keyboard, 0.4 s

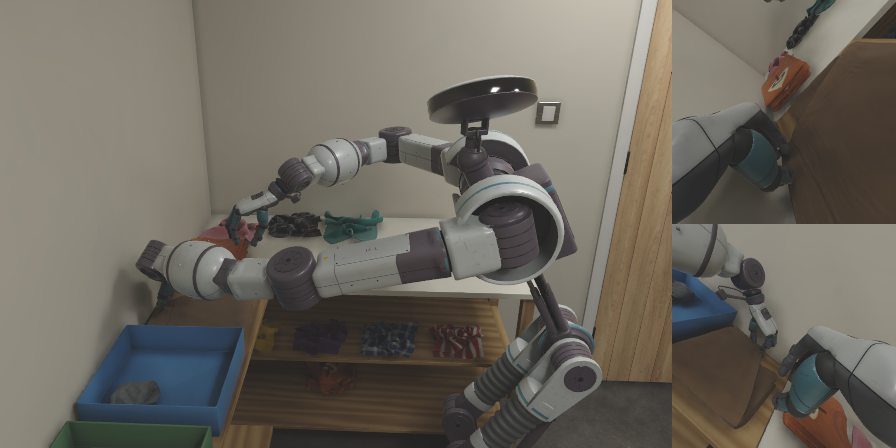R -280 816 1727, -21 98 -3, -96 -22 -16, 30, tips 21 33 153, 30 83 154, 6 83 155. L -516 959 1602, -29 95 10, -6 8 -99, 23, tips 21 -37 153, 30 -80 155, 6 -80 155. Base. Camera 1815, 0 41 91, 100 0 0

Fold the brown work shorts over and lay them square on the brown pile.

L> d2 f7 w7
